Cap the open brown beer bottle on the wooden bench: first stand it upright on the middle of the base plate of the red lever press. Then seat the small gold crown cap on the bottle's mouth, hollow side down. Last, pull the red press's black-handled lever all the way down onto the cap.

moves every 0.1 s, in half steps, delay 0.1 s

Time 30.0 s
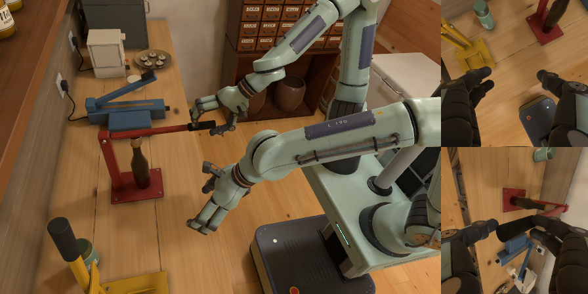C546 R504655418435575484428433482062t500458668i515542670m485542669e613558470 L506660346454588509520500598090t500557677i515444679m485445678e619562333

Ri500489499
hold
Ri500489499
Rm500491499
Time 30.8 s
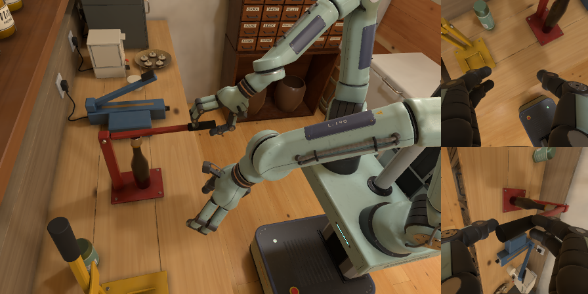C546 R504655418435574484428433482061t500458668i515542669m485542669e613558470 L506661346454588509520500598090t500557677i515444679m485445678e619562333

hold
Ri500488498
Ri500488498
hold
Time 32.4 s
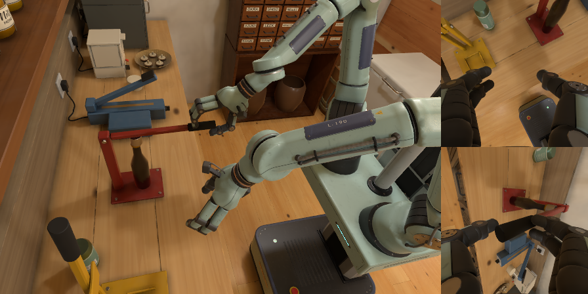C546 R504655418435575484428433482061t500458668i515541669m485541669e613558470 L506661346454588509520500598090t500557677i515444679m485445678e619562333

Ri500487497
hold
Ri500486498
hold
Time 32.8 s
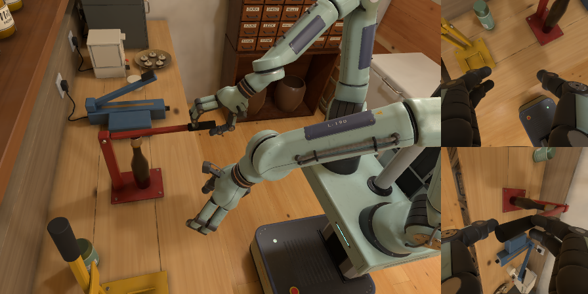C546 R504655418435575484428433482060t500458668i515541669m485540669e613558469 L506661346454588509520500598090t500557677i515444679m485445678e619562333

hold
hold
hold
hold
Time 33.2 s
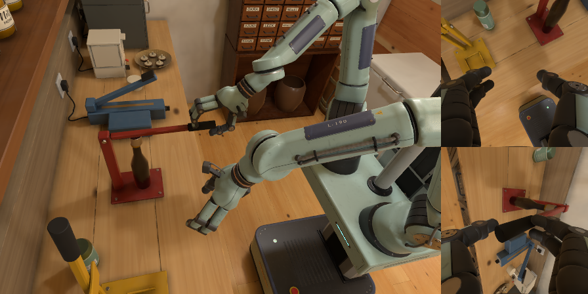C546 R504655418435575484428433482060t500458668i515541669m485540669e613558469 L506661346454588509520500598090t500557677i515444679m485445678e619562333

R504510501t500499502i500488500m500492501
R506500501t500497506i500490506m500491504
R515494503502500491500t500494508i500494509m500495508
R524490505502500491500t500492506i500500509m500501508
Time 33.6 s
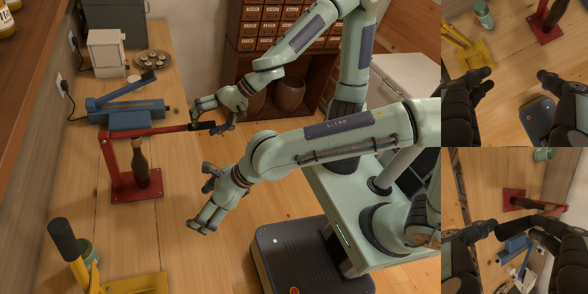C546 R504655418436575484427434482060t500456670i515539671m485539671e613558470 L506661346454588509520500598090t500557677i515444679m485445678e619562333

R526484508502500489500t500490503i500507506m500512508
R527476512502502489500t500488501i500514504m500519505
R525460519499506488500t500489501i500518501m500519501
R520446524497510486500i500515497m500512497
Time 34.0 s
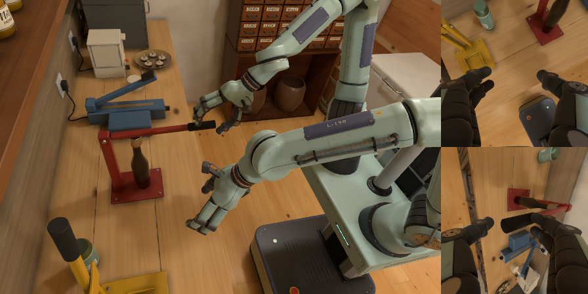C546 R509651420441579486423439482080t500445676i515545681m485549681e617558475 L506661346454588509520500598090t500557677i515444679m485445678e619562333

R509438531495514485500t500497500
R500436535492518483500
R495436534492520483500
R495440532493518485500
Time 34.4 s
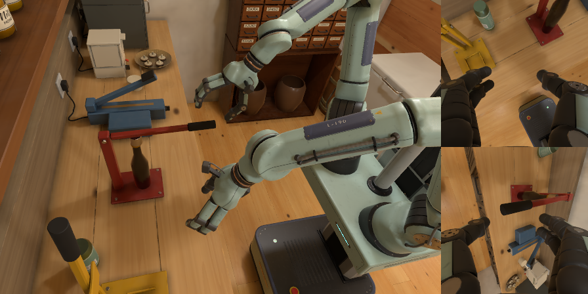C546 R512639426448584488416447492099t500438677i515560678m485560678e621559481 L506661346454588509520500598090t500557677i515444679m485445678e619562333

R493452526494514489500
R494466520496510493500
R498484511499506496500
hold
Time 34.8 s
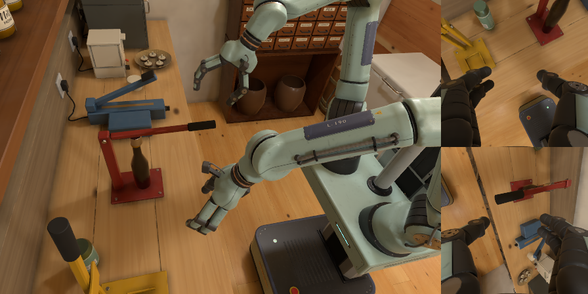C546 R511628432454588489411454504100t500438677i515560678m485561678e621559481 L506661346454588509520500598090t500557677i515444679m485445678e619562333

hold
hold
hold
hold
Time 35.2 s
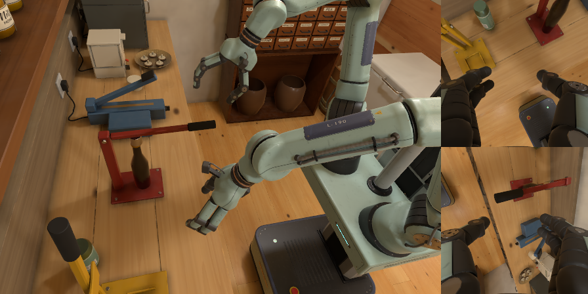C546 R511628432454588489411455505100t500438677i515560678m485561678e621559481 L506661346454588509520500598090t500557677i515444679m485445678e619562333

hold
hold
hold
hold
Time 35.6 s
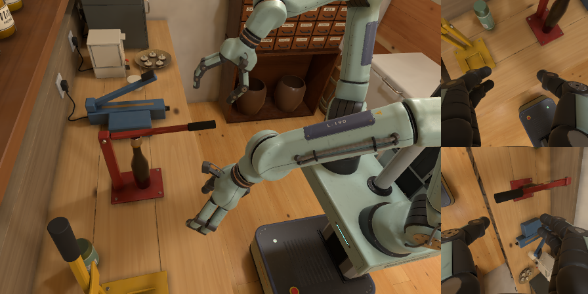C546 R511628432454588489411455505100t500438677i515560678m485561678e621559481 L506661346454588509520500598090t500557677i515444679m485445678e619562333

hold
hold
hold
hold
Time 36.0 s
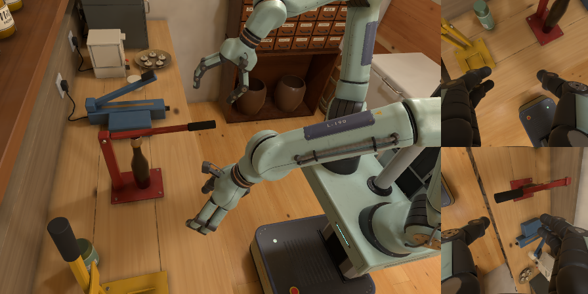C546 R511628432454588489411455505100t500438677i515560678m485561678e621559481 L506661346454588509520500598090t500557677i515444679m485445678e619562333

hold
hold
hold
hold
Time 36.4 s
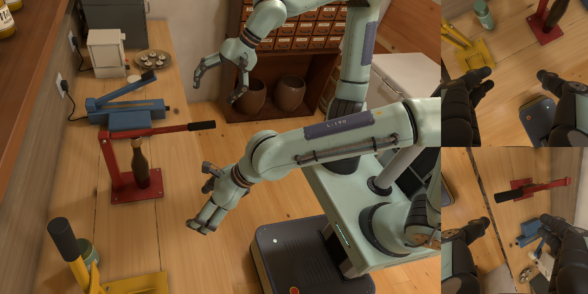C546 R511628432454588489411455505100t500438677i515560678m485561678e621559481 L506661346454588509520500598090t500557677i515444679m485445678e619562333

done
